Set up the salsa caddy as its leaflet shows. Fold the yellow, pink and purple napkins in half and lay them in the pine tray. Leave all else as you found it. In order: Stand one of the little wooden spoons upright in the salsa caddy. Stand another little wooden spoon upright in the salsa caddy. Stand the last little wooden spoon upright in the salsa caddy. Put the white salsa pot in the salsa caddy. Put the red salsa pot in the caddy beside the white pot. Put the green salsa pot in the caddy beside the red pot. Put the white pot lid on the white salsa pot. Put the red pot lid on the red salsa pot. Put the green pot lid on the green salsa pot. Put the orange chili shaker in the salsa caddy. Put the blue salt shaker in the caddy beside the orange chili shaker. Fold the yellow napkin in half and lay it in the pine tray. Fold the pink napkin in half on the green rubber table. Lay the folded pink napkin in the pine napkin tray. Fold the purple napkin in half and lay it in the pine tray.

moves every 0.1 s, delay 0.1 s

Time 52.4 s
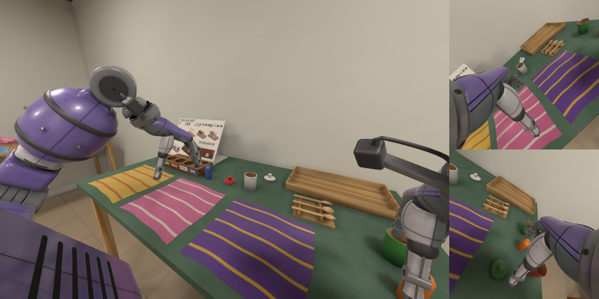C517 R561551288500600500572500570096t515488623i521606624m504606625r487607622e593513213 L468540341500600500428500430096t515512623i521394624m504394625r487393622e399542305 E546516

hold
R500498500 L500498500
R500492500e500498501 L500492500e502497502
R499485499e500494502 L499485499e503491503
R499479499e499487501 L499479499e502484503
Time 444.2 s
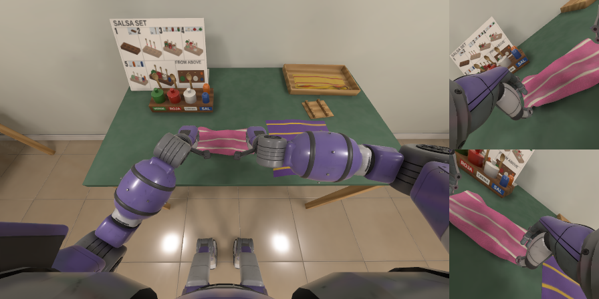C560 R522626326500599513499487599031t515524624i521570625m504571625r487572622e595567275 L469626327500599513501513401033t515477624i521428625m504428625r488427622e427600236 E500560

R500504499501500500500 L500504499501500500500
R500507500 L500507500
R500509500 L500509500
R500510500 L500510500
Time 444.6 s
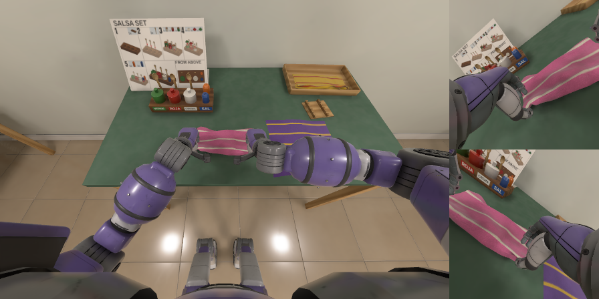C560 R522628325500599515499485599036t515521624i521572625m504572625r487572622e595568274 L469628326500599516501516401035t515478624i521428625m504428625r488427622e426600234 E500560

R500510500 L500510500
R500508500 L500508500
R500506500 L500506500
R500504500
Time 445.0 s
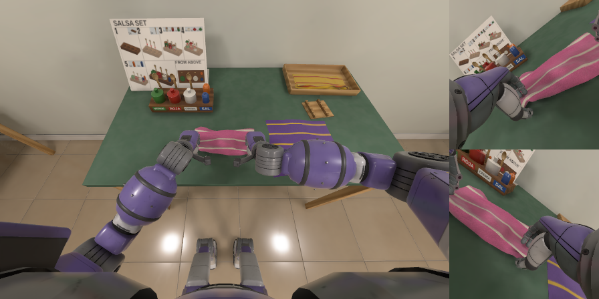C560 R522632325500599515499485599036t515521624i521572625m504572625r487572622e594570273 L469632326500599515501515401035t515478624i521428625m504428625r488427622e427601233 E500560

L500501500
hold
hold
R500500501t500502500i500498500m500497500r500497500 L500500502t500498500i500502500m500503500r500503500
R500500503t500505500i500496500m500495500r500494500 L500500503t500496500i500504500m500505500r500505500
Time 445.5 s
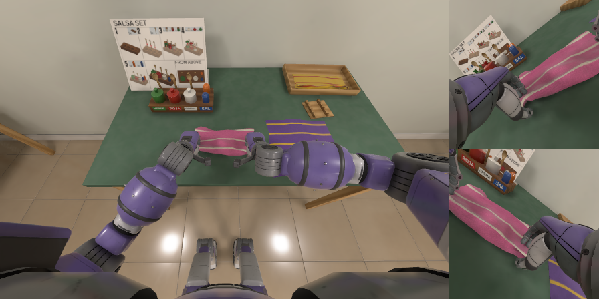C560 R522633325500599515499485599035t515522624i521572625m504572625r487572622e594570273 L469633327500599515501515401034t515478624i521429625m504428625r488428622e427601233 E500560

R500500504m500495500 L500500503t500496500i500504500m500505500r500505500
R500500504t500504500i500496500m500495500r500494500 L500500504t500496500i500504500m500505500r500505500
R500500503t500503500i500496500m500495500r500494500 L500500504t500497500i500504500m500505500r500505500
R500500503t500503500i500496500m500495500r500494500 L500500503t500497500i500504500m500505500r500505500
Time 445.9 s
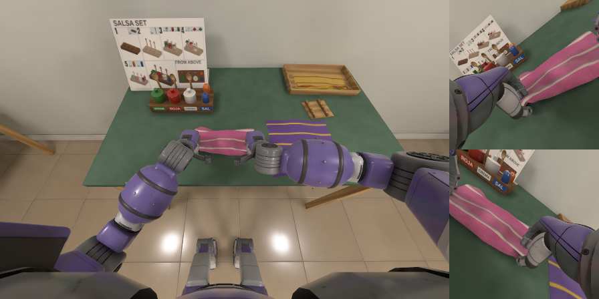C560 R522633327500599515499485599024t515527624i521567625m504565625r487564622e593570274 L469633328500599515501515401023t515473624i521434625m504435625r488435622e427601234 E500560

R500500503t500503500i500496500m500495500r500494500 L500500503t500497500i500505500m500505500r500505500
R500500503t500504500i500496500m500495500r500494500 L500500503t500496500i500505500m500505500r500505500
R500500503t500504500i500496500m500495500r500494500 L500500503t500496500i500505500m500505500r500505500
R500500503t500504500i500496500m500494500r500494500 L500500503t500496500i500505500m500505500r500505500
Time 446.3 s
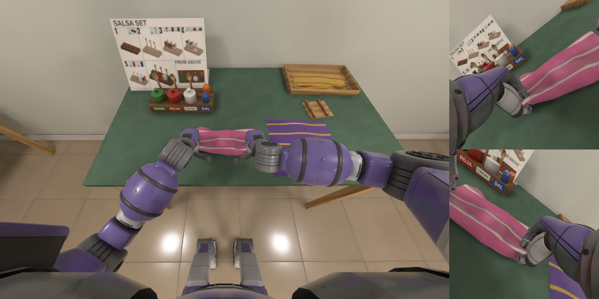C560 R522633328500599515499485599015t515531624i521562625m504559626r487557622e593570274 L469633329500599515501515401014t515469624i521439625m504441626r488440622e428601235 E500560

R500500504t500504500i500496500m500494500r500494500e499497504 L500500504t500496500i500505500m500506500r500505500
R500500504t500504500i500496500m500494499r500494499 L500500503t500496500i500505500m500506500r500505500
Rt500504500i500496500m500494499r500494499 L500500502t499496500i500505500m500506500r500505500
Rt499505500i500496500m500495500 Lt499496500i500505500m500506500r500505500
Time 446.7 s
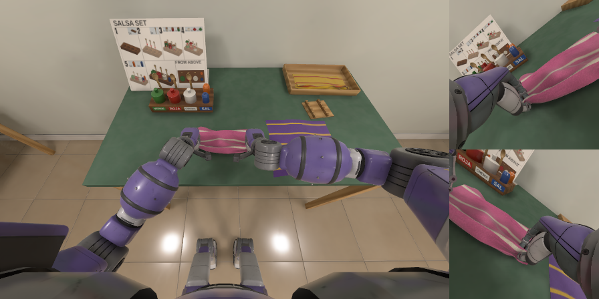C560 R522633329500599515499485599005t516535624i521557625m504552625r487550622e593569275 L469633330500599515501515401004t516465624i521445626m504448626r487447622e428601236 E500560

Rt499505500i500495500m500495500 Lt500495500i500506499m500506499r500506500
Rt500505500i500495500 Lt500494500i500506499
Rt500507500i500495500 Lt500496499i500503499m500504498
Ri500494499 Lt501486495i499508497m501507497
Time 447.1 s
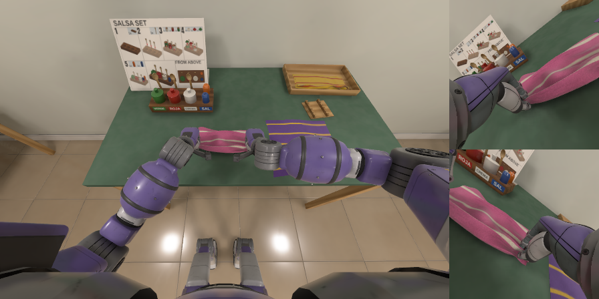C560 R522633329500599515499485599000t515537626i521553626m504550627r487547621e593569275 L469633331500599515501515401000t515464626i521449626m504450627r487453622e428601237 E500560

Rt500509497i500496498m500496498 Lt502475490i498515494m501509495
Rt501520492i499489496m501492496 L500500500t503468486i498519492m501511494
Rt503531486i498484493m501489494 Lm501511494
Rt504535484i498483492m502489494
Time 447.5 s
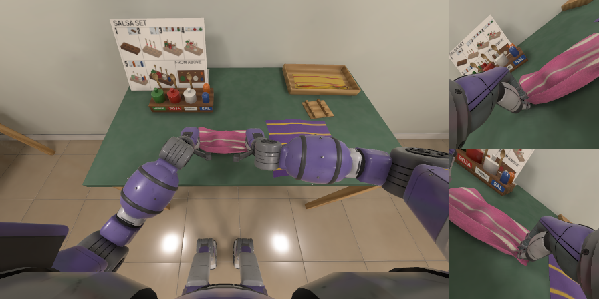C560 R522633329500599515499485599000t515538626i521550626m503549626r487547621e593569275 L469633331500599515501515401000t514463625i520450626m502453626r487453622e428601237 E500560

Rm502489494
hold
hold
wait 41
R500499501 L500498501
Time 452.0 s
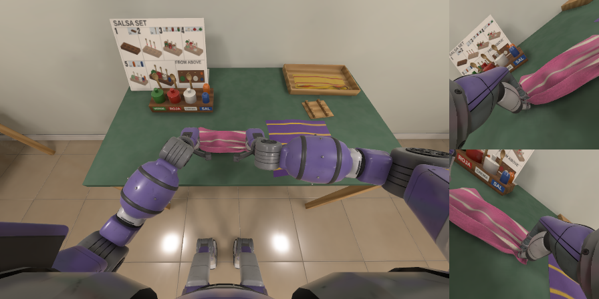C560 R522633329500599515499485599000t515538625i520552626m507549627r487547621e593569275 L469633331500599515501515401000t515463625i520450626m502453626r487453622e428601237 E500560

R500497502 L500495502
R500494504 L500493503
R500491505 L500491504
R500489505501501500500 L500490504
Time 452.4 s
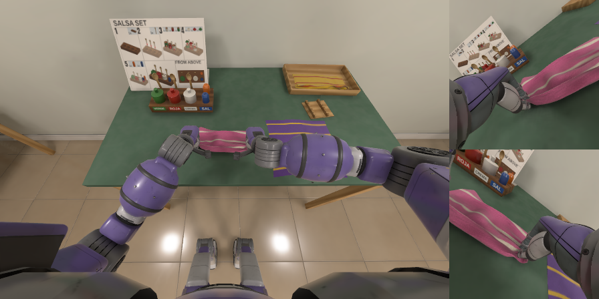C560 R522631330500599515499485599000t515538625i520551626m507549627r487547621e593569276 L469631331500599515501515401000t515463625i520450626m502453626r487453622e428601238 E500560

R500488505 L500489504501500500500
R499488505 L500488505
R500488505 L500487505
R500489504 L500489504500501500500e496497508
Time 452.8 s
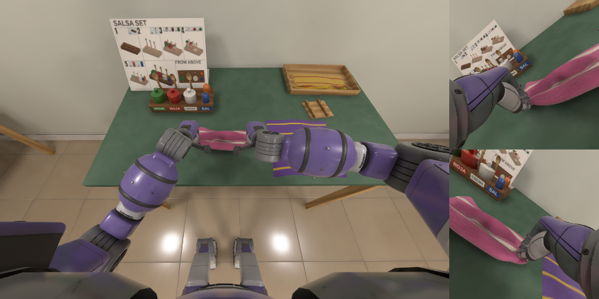C560 R522625333500599516500484599000t515538625i520551626m507549627r487547621e593566277 L469625334500599516501516401000t515463625i520450626m502453626r487453622e428600241 E500560

R500488504 L500488504
R499488504501500500500 L500488503
R500488504 L500488503
R500487504 L500487503501500500500
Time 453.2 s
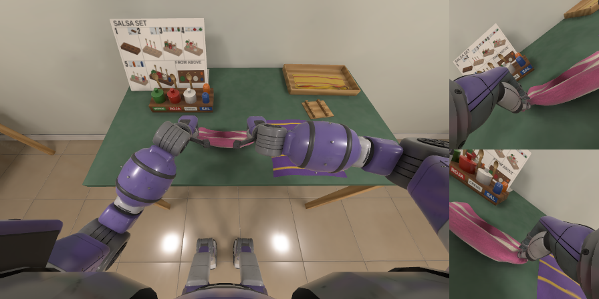C560 R522621335500599516500484599000t515538625i520551626m507549627r487547621e594565278 L469621335500599517501517401000t515463625i520450626m502453626r487453622e427600243 E500560

R500487504e501492506 L500487503
R500488503500501500500 L500487503500501500500
R500488503 L500487503500501500500
R500487503501500500500 L500487502
